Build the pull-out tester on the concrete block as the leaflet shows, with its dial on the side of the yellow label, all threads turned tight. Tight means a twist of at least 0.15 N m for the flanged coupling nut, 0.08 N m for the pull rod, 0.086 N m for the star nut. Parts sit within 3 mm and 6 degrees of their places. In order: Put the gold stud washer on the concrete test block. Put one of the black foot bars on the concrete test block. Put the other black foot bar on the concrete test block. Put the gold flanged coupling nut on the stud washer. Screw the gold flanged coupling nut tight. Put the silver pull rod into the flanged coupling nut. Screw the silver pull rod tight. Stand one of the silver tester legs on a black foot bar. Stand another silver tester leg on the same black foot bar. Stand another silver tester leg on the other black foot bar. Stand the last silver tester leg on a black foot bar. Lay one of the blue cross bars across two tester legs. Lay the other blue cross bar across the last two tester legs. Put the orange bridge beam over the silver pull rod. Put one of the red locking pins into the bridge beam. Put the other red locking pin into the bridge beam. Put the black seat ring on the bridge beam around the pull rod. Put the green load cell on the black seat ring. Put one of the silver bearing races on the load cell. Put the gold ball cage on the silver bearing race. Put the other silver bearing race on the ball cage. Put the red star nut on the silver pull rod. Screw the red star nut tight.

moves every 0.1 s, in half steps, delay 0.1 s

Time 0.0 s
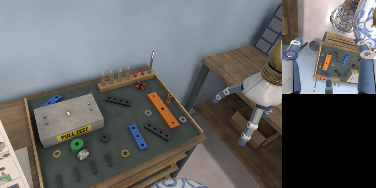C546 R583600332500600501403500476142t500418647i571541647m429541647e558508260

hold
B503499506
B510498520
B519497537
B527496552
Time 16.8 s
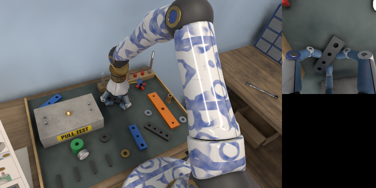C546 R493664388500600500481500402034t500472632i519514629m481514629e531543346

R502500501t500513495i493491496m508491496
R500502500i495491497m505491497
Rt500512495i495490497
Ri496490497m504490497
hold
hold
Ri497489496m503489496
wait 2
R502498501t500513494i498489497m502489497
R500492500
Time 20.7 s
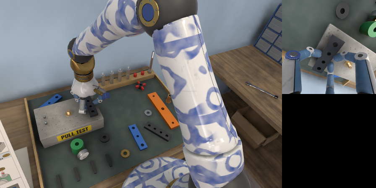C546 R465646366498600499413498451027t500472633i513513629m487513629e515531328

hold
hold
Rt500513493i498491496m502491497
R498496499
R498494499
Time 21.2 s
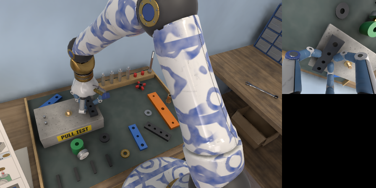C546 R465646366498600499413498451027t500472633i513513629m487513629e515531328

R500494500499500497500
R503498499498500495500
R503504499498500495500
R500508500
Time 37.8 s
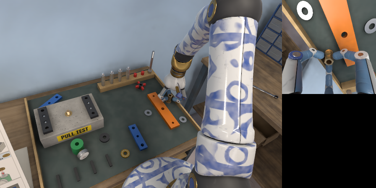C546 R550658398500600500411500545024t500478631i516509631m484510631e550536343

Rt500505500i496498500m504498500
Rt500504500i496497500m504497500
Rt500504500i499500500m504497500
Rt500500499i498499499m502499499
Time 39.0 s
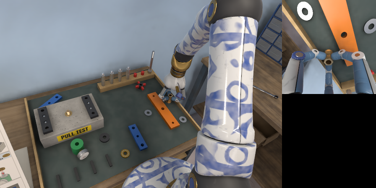C546 R549655397500600500411500545015t500483632i513507632m487507632e549533340

R431440473500462500500i493496495m508497495
R414446466500448500500t500505497i492495495
R404454462497440501500t500506497i491494494m510496494
R402462461497436501500t500506496m510496493
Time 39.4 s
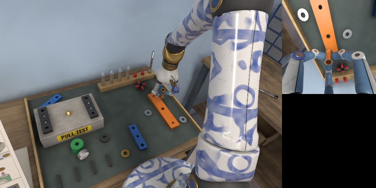C546 R534644391500600501401500517014t500484631i513507632m487507632e544525331

R401470461500434500500
R399476460500432500500
R399478460499432502500
R399480460499432502500
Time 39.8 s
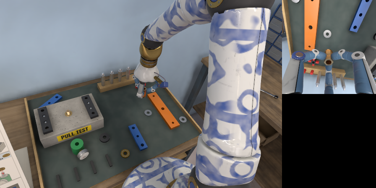C546 R513637382500600501405501468014t500484631i513507632m487507632e539522326

R397482459499432502500
R396486460500434500500
R396490460500434500500
R396492460499434502500
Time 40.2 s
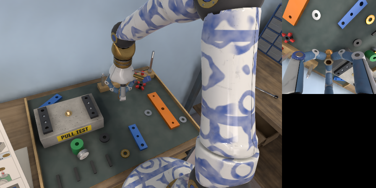C546 R491634374500600501432501427014t500484631i513507632m487507632e533523325

R397494459499434502500
R397496459499436502500e455518507
R399498460500438500500
R407502462500448500500
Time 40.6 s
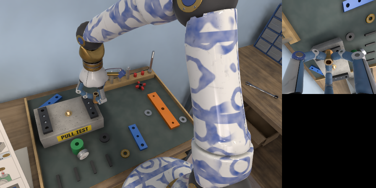C546 R469633364500600500474500403014t500484631i513507632m487507632e524527327

R417506468499460502500
R434508475501478503500
R453508481501492503500
R476504489
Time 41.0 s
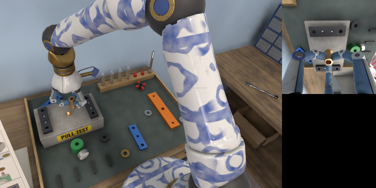C546 R452635358500600500499500400014t500484631i513507632m487507632e516532328

hold
hold
hold
hold
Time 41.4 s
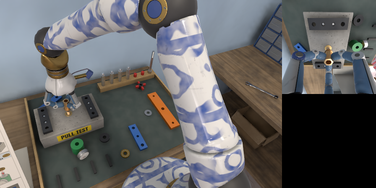C546 R450635357499600500499500400014t500484631i513507632m487507632e515532328

R499504502i492493493m511497493
R499508502
R497510501
R497510501
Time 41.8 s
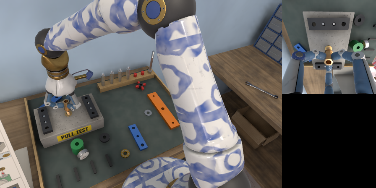C546 R450637357499600500499500400014t500484631i513507632m487507632e515533329

R497510501
R499510502
R500510500
R500512500
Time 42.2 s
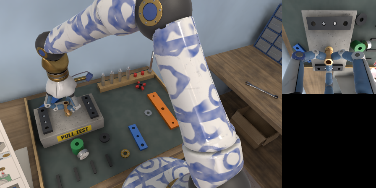C546 R450639357499600500499500400014t500484631i513507632m487507632e514534330

R500512500
R500510500
R501508503
R501508503
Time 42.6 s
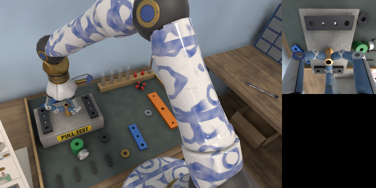C546 R450641357499600500499500400014t500484631i513507632m488508632e513535330

R500500500
R499498502
hold
hold
hold
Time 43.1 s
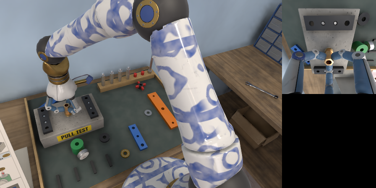C546 R450641357499600500499500400014t500484631i513507632m488508631e513535330

hold
R501500503500520500500
R500500504500542500500
R501500503500572500500
R501500503500596500500t500505497i490493493m509495494
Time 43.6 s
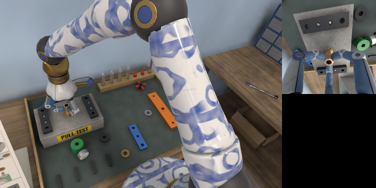C546 R450641357499600500478500402015t500484631i514507632m488508631e512535329

R501500503501608498500
R501500503501610498500
R501500503500612500500
R501500503500612500500
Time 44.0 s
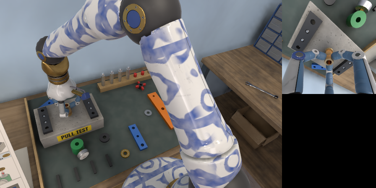C546 R450641358500600500411500455014t500484631i514507632m488508631e508533323

R501500503500610500500
R502500501500610500500
R502500501500610500500
R502500501500610500500
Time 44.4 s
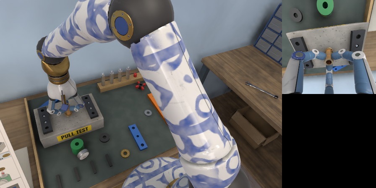C546 R450641358499600500406499534015t500484631i514507632m488508631e504532318

R502500501501610498500
R502500501501610498500
R502500501500608500500
R500500500500608500500
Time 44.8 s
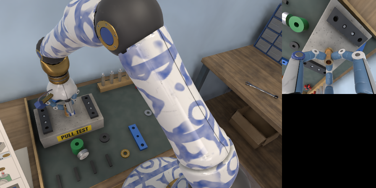C546 R450641358500600500459500591014t500484631i514507632m488508631e500533313

R500500500500610500500
R500500500502610501500
R500500500503608499500
R500502500501608498500
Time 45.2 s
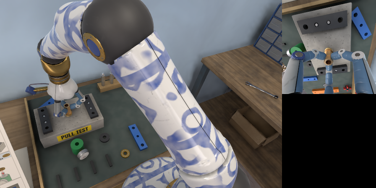C546 R450641358500600500538500593014t500483631i513507632m488507631e496533308

R499502502500610500500
R499500502500610500500
R499500502501608498500
R499500502501608498500
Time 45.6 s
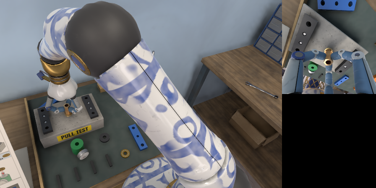C546 R450642358500600500593500537014t500483631i513507631m487507632e492535303

R499500502502610501500
R499500502502602501500e476516473
R499500502501564498500
R498500503501524498500t500506497i491494494m510494493
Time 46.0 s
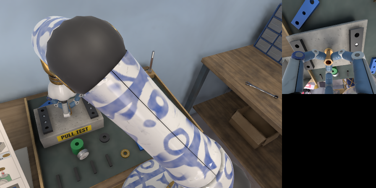C546 R450642357500600500596501470014t500484631i513507632m487508632e488538298

hold
hold
R500500500500500500500
hold
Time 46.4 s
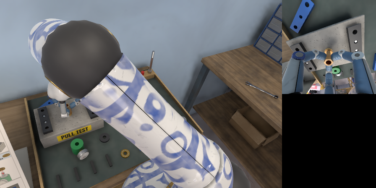C546 R450642357500600501595501468014t500484631i512507632m487507632e488538298

hold
hold
R500500500500500500500
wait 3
R500500500500498500500i492494494
R499500502500494500500t500503499i496497497m505497497
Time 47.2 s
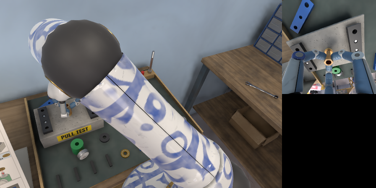C546 R450642357499600501594501467014t500484631i512507632m487507632e488538298

R498502503498486499500t500499500i499500500m501500500
R498502503498472499500i501500500m499501500
R499502502500456500500t500498500i502500500m499501500
R500500500500430500500t500497500i502500500m499501500
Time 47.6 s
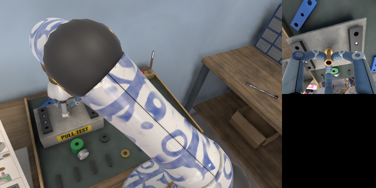C546 R450642358500600500598500482017t500483631i513509632m485508632e489537299

R500500500500406500500t500496500i503501500m498502500
R501500503499394502500t500498500i503501499m498502499
R502498501499392502500t500499500i503501499m498502499
R500498500500392500500i503501500
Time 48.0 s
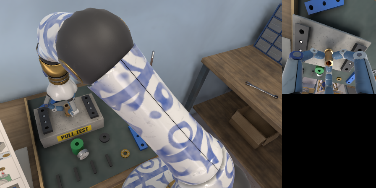C546 R450642358500600500588500548023t500480631i516509632m483510632e493535304

R500500500500392500500t500499501i502501501
R500500500498392499500m499500501
R500500500498392499500
R500498500499392502500
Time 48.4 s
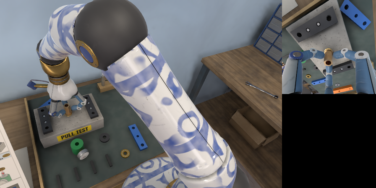C546 R450642358500600500526500597027t500479632i519510632m481511632e497534310

R500498500499392502500
R500500500500392500500
R500500500500394500500
R500500500498394499500
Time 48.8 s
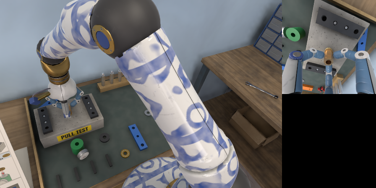C546 R450642358500600501458499591027t500478632i519510632m481511633e500533313

R500500500498392499500
R500500500500392500500
R501500498499392502500
R501498498497392501500
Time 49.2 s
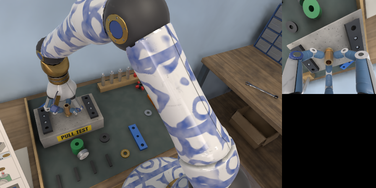C546 R450642358500600501406500533027t500478632i519510632m481511633e504533319

R500500500498392499500
R499500502500394500500
R500500500500394500500e514502517
R500498500500392500500
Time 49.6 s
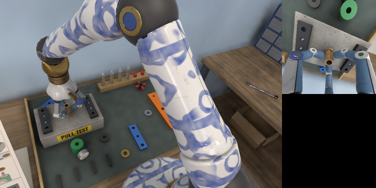C546 R450642358500600500415500448027t500478632i519510632m481511633e508534325

R500500500500392500500
R500500500499392502500
R501500498499392502500
R500498500500392500500
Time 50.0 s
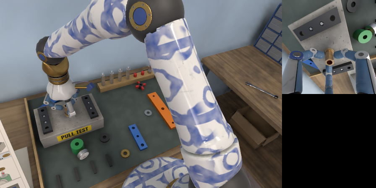C546 R450642358500600500478500402027t500478632i519510632m481511633e512535330

R500498500500400500500
R500500500500438500500
R500500500500476500500
hold
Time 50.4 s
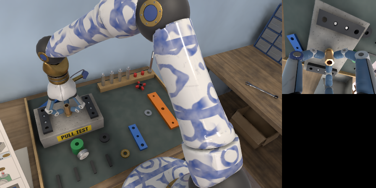C546 R450642358500600500535500406027t500478632i519510632m481511633e514537333

hold
R502500501499504502500t500503500i498499500m502499500
R500500500500506500500t500505500i496498500m504498500
R500500500500510500500t500505500i496498500m504498500
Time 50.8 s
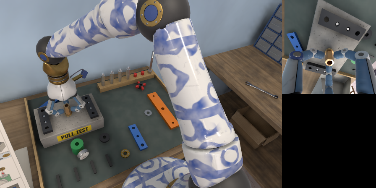C546 R450642358500600500535500406026t500479632i518510632m481511633e515537333

R500500500500514500500t500504500i496498500m504498500
R500498500500530500500t500503500i499500500m504498500
R500498500500550500500t500503500i501500500m504498500
R500500500500576500500t500499500i499499499m501499499
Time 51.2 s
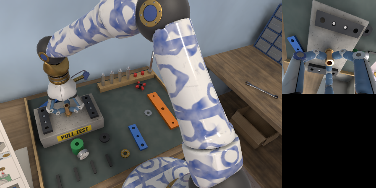C546 R450642358500600500523500403017t500485633i515509633m486509633e514536332

R501500498500596500500t500502498i493497496m504497496
R502500501500604500500t500505496i489495494m508494494
R502500501501606498500t500508495i488494493m510493493
R500500500501606498500
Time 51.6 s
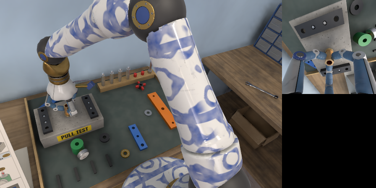C546 R450642358499600500451500413015t500485632i514508632m487508632e510534327

R500500500500606500500i490494493
R499498502500606500500m510495493
R499498502500606500500
R499500502500606500500
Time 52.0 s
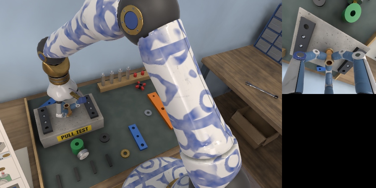C546 R450642358500600500407500464014t500485632i513508632m487507632e507533323

R500500500500606500500
R499500502501606498500
R499500502501606498500
R499500502500606500500
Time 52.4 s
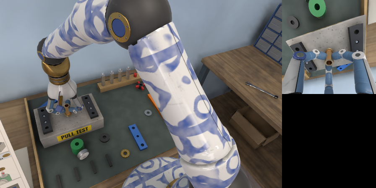C546 R450642358500600500408500540014t500485632i513508632m487507632e503533318

R499500502500606500500
R499500502500606500500
R499500502501606498500
R499500502501606498500i492494494m510496494
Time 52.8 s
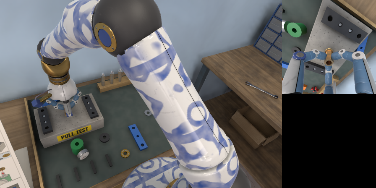C546 R450642358499600500473500596014t500485632i513508632m487506632e499533312

R499500502503606499500
R501500503502606501500
R501500503500606500500
R501500503501606498500
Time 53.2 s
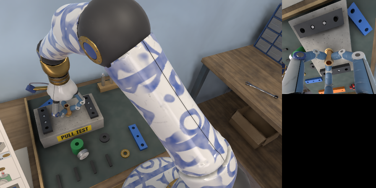C546 R450642357499600500549500587014t500485632i513507632m486506632e495534307

R499500502501606498500e475512470
R499500502500606500500
R501500503500606500500
R501500503501606498500
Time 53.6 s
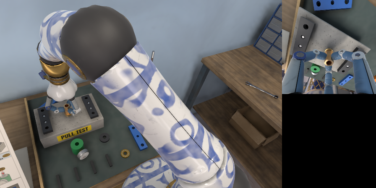C546 R450642357499600500596501527014t500485632i513508632m486507632e490536302

R501500503501606498500
R501500503501606498500t500507495i492493494m511496493
R501500503501598498500
R501500503501562498500
